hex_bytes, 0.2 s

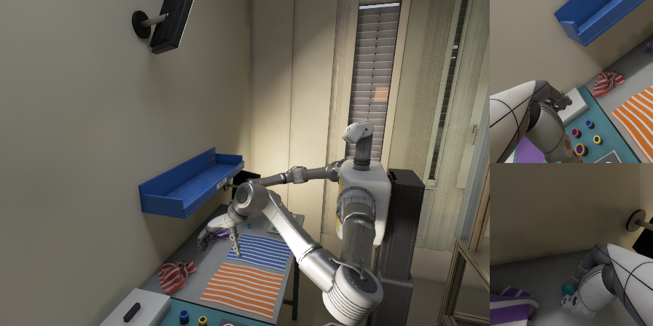R -105 780 1510, -44 88 -19, -52 -7 85, 5, tips 16 35 134, 17 64 135, 7 48 68, -11 47 60. L -81 516 782, 0 100 0, 95 0 -32, 104, tips 9 10 133, 25 -112 135, 7 -113 135, -11 -113 131. Base. Camera 831, 0 28 96, 100 1 0

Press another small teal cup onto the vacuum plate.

6C575D6D08A280D6CEFFF800800800800800800800800800800800800800800800800800800000800800800800800800800800800800800800800800800
